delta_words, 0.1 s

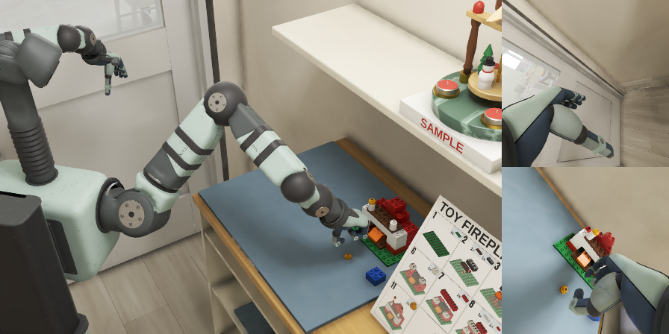R 173 995 1015, 1 100 1, 88 -1 47, 15, tips 14 20 90, 14 59 91, 5 37 62, -9 34 55. L -418 829 1498, 0 100 0, -28 0 -96, 81, tips 13 10 103, 18 -89 104, 3 -89 105, -11 -90 102. Base. Camera 1063, -3 61 80, 100 5 0

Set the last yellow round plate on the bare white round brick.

R left 1 down 34 tipaway 0 open 1t500500501i500500500m500500500r500500500 L right 0 B500500500
